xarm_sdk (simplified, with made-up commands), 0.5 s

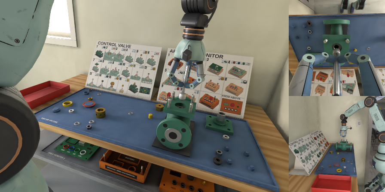R 409 -197 1057, -1 0 -100, 49 87 0, 5, tips 0 -11 132, 8 5 132, -9 5 132. Base. Camera -106 -242 1238, 86 30 -41, 36 -93 6
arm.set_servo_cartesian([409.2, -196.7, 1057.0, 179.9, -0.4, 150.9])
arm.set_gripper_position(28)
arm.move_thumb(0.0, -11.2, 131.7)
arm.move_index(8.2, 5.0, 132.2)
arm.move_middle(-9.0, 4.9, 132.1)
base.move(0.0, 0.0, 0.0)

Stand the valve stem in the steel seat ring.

arm.set_servo_cartesian([408.2, -196.9, 1022.0, 179.9, -0.4, 150.9])
arm.set_gripper_position(0)
arm.move_thumb(0.0, -4.9, 127.4)
arm.move_index(-1.7, -1.0, 124.3)
arm.move_middle(0.4, -0.5, 125.0)
base.move(0.1, 0.0, 0.0)
